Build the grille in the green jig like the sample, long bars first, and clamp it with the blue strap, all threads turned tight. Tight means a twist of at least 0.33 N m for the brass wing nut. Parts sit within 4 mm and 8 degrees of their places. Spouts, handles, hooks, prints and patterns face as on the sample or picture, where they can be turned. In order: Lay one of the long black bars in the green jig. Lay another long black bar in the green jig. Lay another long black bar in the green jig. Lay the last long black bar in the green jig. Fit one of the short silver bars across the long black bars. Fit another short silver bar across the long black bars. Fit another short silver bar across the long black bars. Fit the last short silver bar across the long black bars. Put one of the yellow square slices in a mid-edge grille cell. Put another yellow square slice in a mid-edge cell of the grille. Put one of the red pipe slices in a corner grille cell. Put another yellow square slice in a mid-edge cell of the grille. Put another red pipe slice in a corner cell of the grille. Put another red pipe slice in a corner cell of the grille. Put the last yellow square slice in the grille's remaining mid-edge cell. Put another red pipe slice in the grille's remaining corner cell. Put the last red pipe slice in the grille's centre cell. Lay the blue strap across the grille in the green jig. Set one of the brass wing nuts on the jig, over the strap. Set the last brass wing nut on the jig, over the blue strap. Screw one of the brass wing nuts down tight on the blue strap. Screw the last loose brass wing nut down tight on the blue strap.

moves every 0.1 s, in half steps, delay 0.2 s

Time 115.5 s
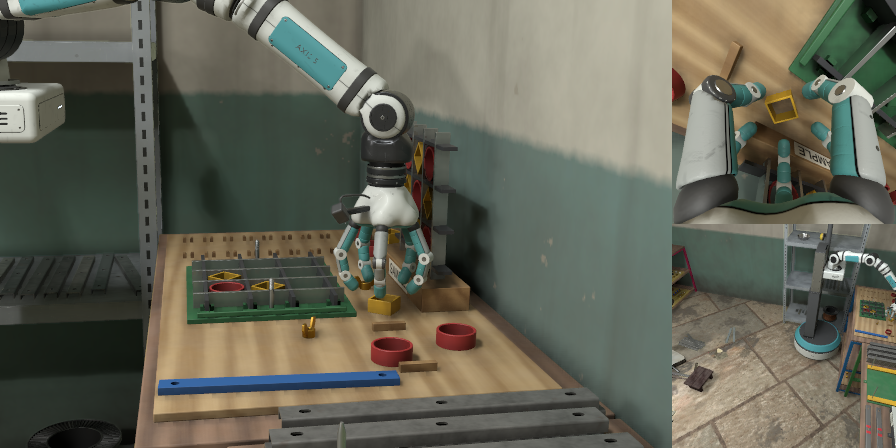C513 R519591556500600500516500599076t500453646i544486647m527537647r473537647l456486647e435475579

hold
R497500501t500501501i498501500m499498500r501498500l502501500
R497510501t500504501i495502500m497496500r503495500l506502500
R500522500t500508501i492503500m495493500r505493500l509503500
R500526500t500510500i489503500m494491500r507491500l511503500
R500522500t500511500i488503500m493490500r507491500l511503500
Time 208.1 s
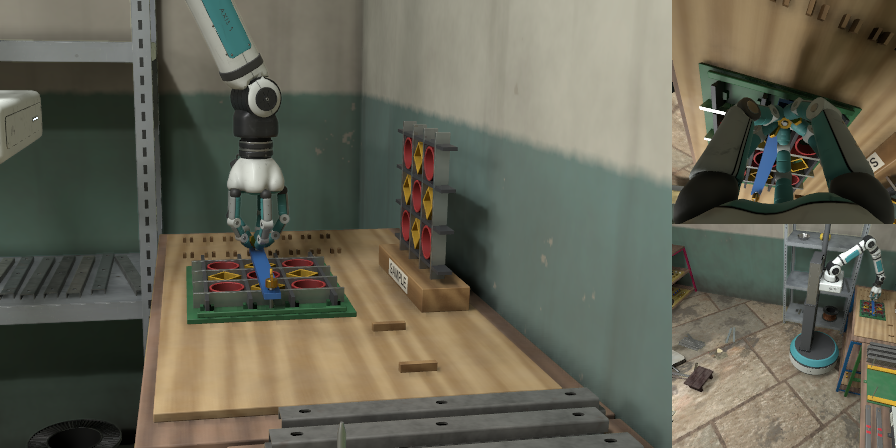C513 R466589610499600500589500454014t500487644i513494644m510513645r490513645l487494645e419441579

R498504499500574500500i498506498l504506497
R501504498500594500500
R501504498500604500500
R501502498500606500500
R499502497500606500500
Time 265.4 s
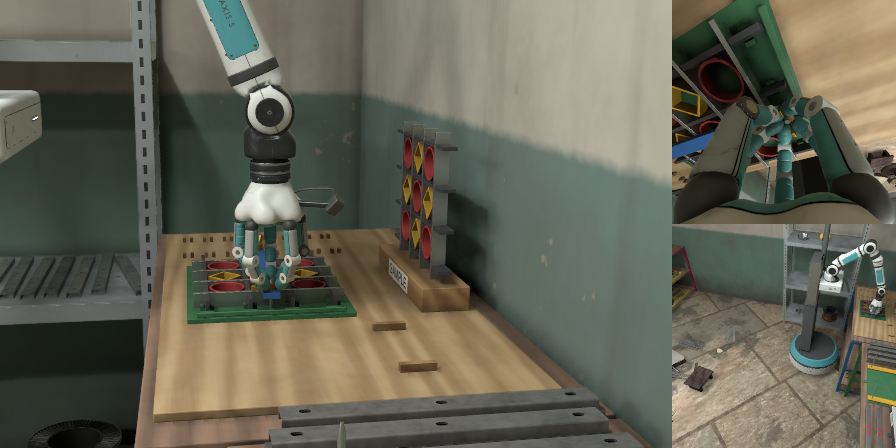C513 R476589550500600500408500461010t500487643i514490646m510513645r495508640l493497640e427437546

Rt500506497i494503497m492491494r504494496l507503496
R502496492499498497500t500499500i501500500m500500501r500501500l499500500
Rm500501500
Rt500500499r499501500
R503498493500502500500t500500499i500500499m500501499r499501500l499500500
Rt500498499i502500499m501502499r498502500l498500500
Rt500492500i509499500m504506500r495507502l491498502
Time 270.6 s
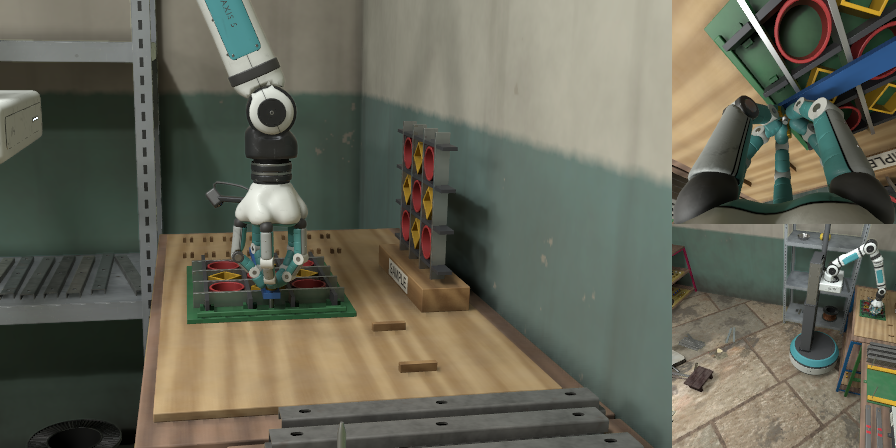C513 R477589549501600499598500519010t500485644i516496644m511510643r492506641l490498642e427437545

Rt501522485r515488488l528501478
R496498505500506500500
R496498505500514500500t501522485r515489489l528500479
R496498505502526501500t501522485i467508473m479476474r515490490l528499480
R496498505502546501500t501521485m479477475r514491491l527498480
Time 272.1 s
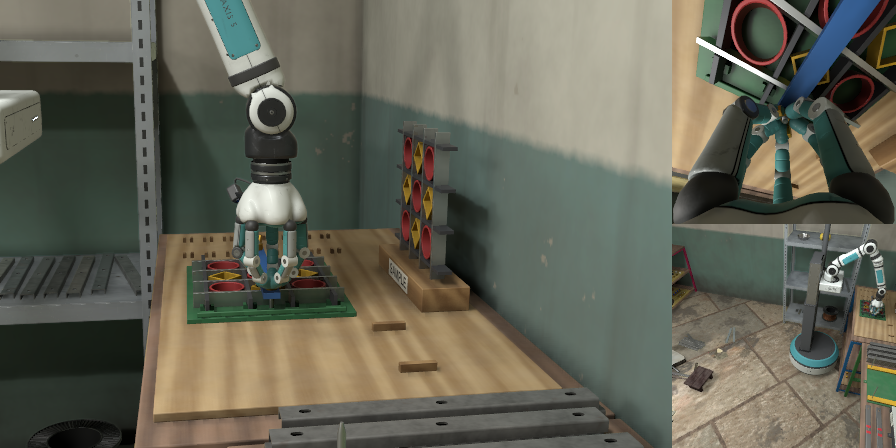C513 R477589548500600499597499474010t500485644i516496645m511510644r492507642l490497643e427437545

R497500505502514501500t502519487i470507476m481481480l522495486
R497502505502526501500t502516490i474505481m484486486r508501498l517494490
R497502505502544501500t502512492i479503486m487490490r505503499l511493494
R500502504500558500500t500506496i490502495m493495496r506496495l505505496
R500502504500550500500t500502499i496500499m497500500r503501498l500503500
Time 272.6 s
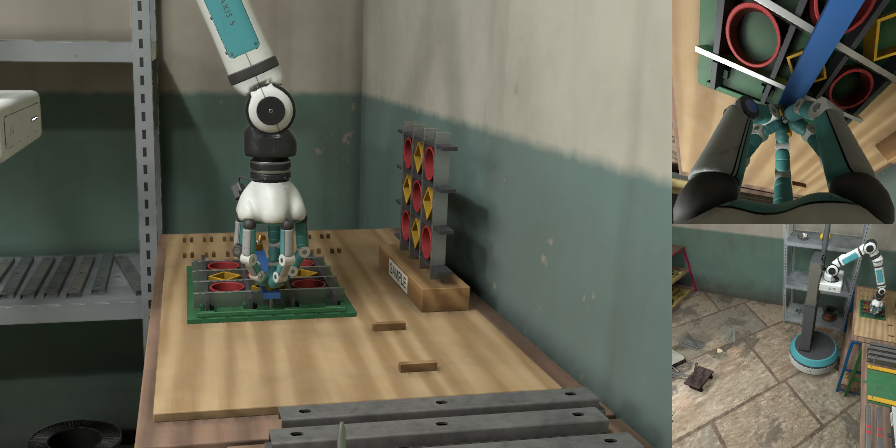C513 R477589549500600499593499463010t500485645i514496643m509509642r491508644l491494642e427437545

R500502504500534500500t500501499i497500500m498502500r501502499l498503501
hold
R502504505502508501500
hold
hold
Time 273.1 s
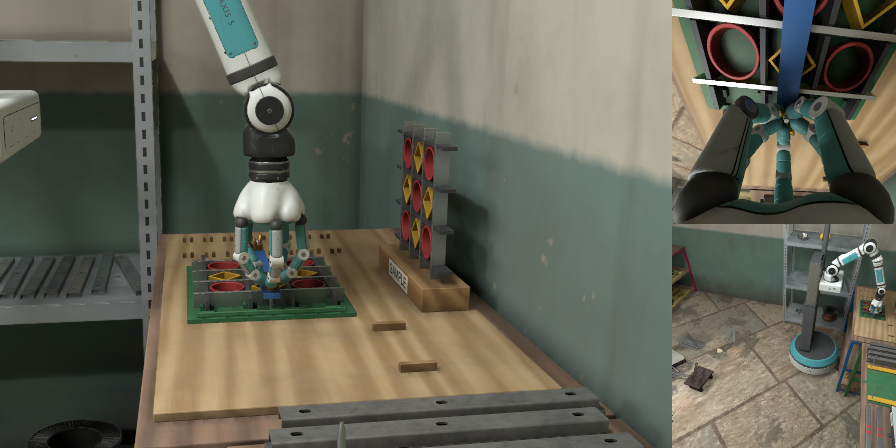C513 R476589548500600499578499438013t500484645i516496644m512510643r492510643l491496642e427437545

R504502506500514500500
R504502506500528500500
R504502506500546500500
R504502506500558500500
R507502508501548498500
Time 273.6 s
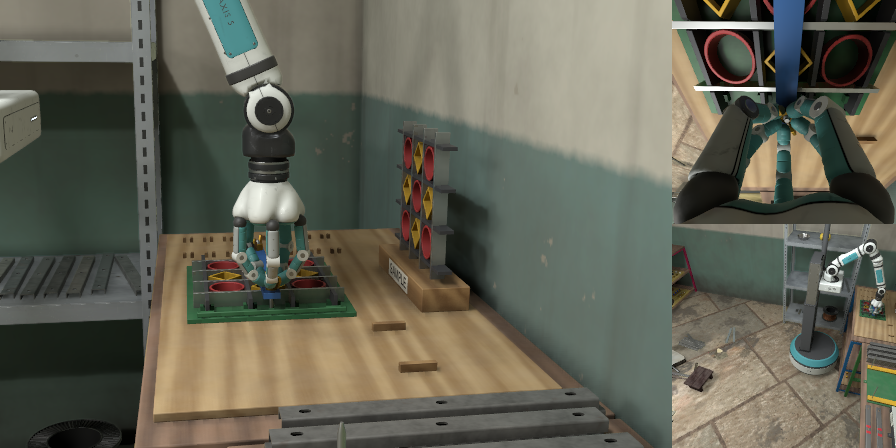C513 R476589548500600499570499429014t500484645i518495645m513510643r492511643l490496642e427437545

R512502508501532498500t500501499i489504495m490499499r501498499l501501499
R514502509500520500500t500502499i488505494m488498498r502497499l502501499
Ri486505493m486497497r503496498l503501498
R516502508t500503498i485506492m485496496l504502498
Rt500504498i483506492m484495496r503495497l504502498
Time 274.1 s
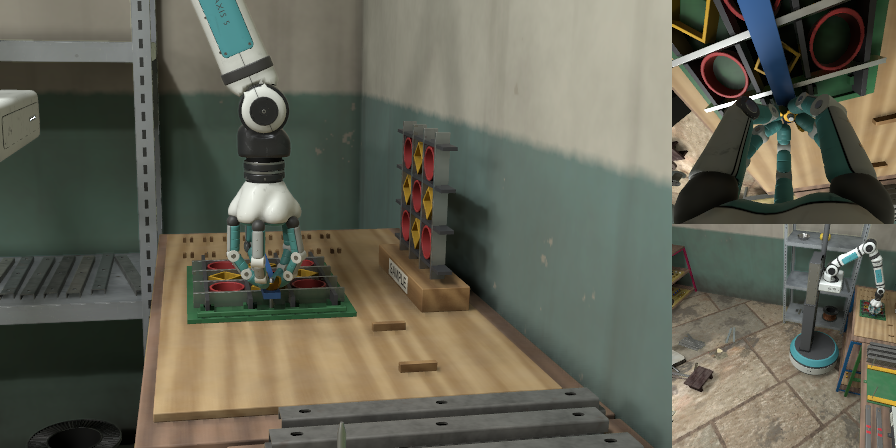C513 R475589548501600499549499413016t500486644i521492647m519510644r492510643l490497642e427437545

R516502508500504500500m486493495r502496497
R516500508499488502500t500491502i496502497m493503500r494506502l491498503
R516500508499472502500t500468504i520494501m508522504r479526506l466490507
R514500509501478503500t500456503i537488500m520537503r473535506l453485505
Rt500459502i538488500m521539502r474536502l456486502
R499498502t500472498m514525499
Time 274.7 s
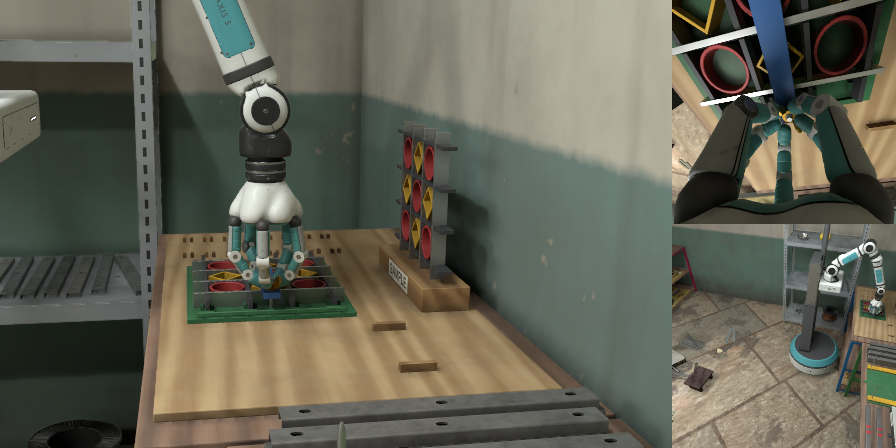C513 R476589548501600499560499420024t500480645i522492646m517514645r489515644l484495645e427437545

Rt500489498
Rt500496499
Rr499502500
R498496499
R498490499
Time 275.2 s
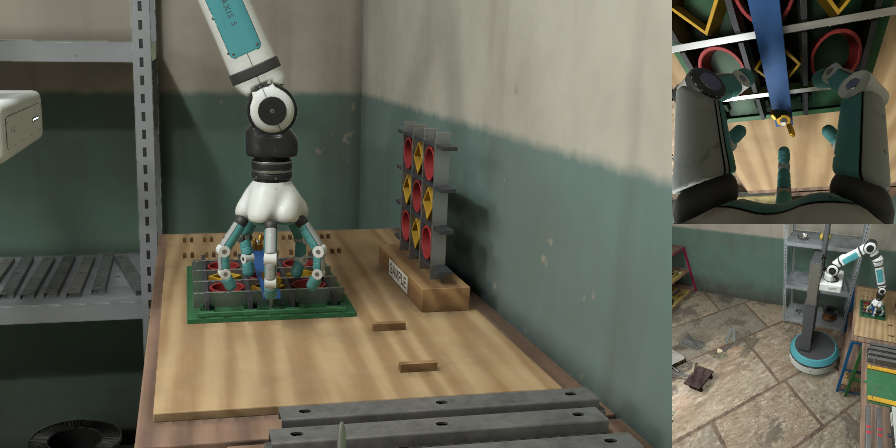C513 R477589549500600499562500421109t500436646i559481646m537550647r463550646l440481647e427437546

R498480499
R495470502
R479448517500508500500
R462430533500514500500
R452424546500518500500
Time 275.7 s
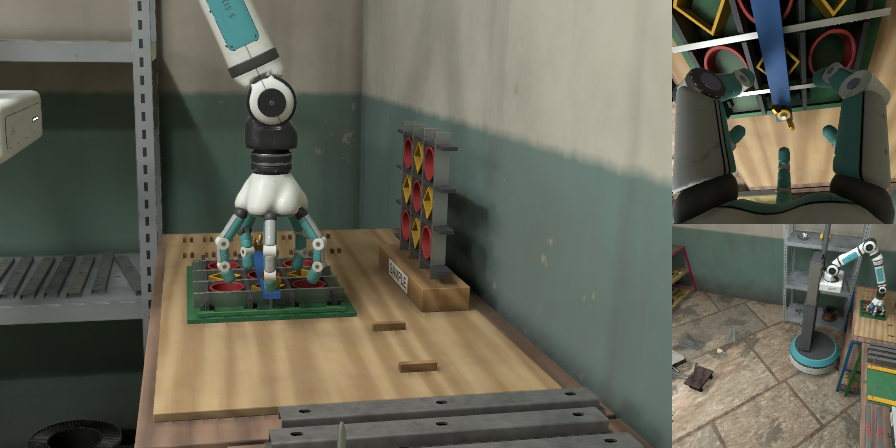C513 R477585550500600499562500421110t500436646i560480646m537551646r463551646l440481647e425435546

R446430548500518500500
R453444542500516500500
R465458532500512500500
R478476518502508501500
R488488507
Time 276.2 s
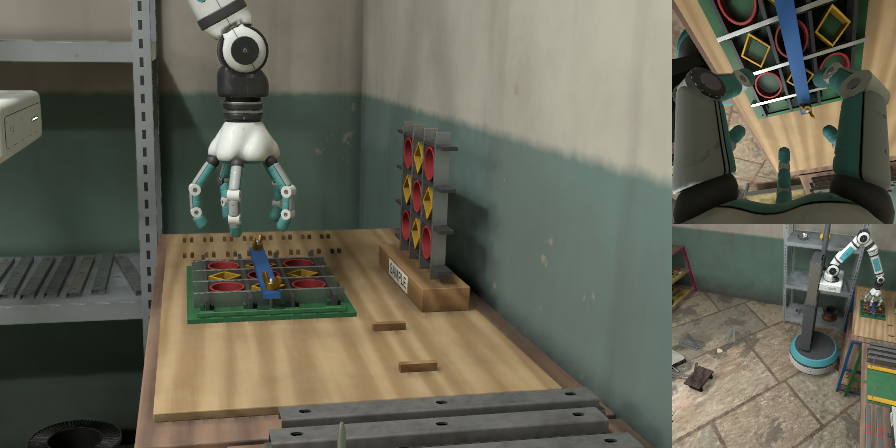C513 R465567561501600499549499413110t500436646i560480646m537551646r463551647l440481647e407421550

hold
hold
hold
R499498497500502500500
hold
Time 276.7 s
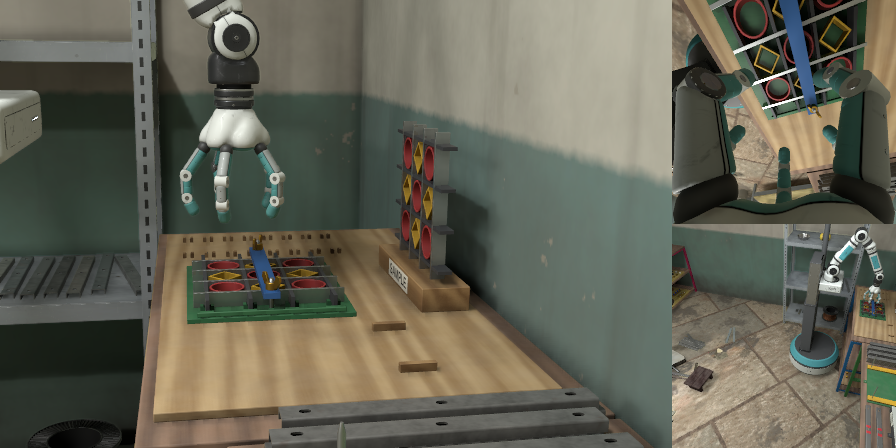C513 R462564564500600500546500411110t500436646i560480646m537551646r463551647l440481647e403419550

R498498499500500500500
hold
hold
hold
hold
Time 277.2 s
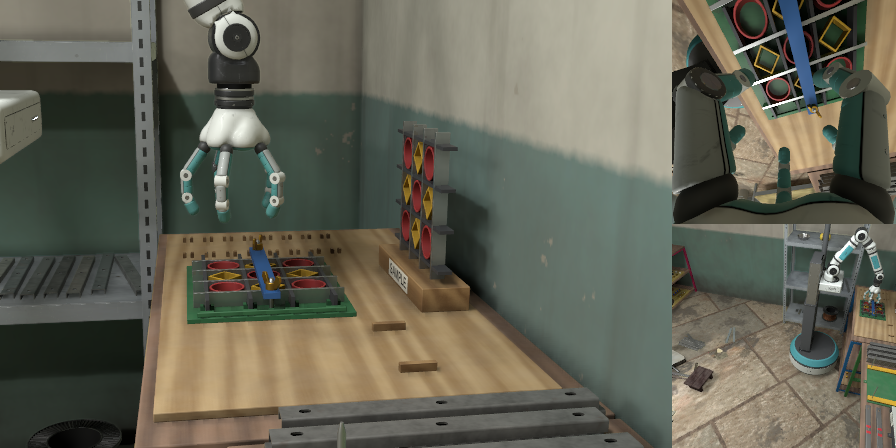C513 R462564564500600499545499411110t500436646i560480646m537551646r463551647l440481647e403419550

hold
hold
hold
hold
hold
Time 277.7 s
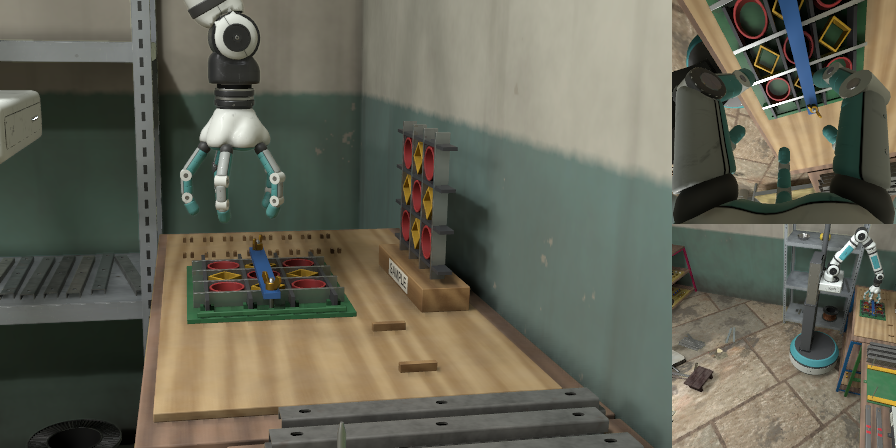C513 R462564564500600499545499411110t500436646i560480646m537551646r463551647l440481647e403419550

done
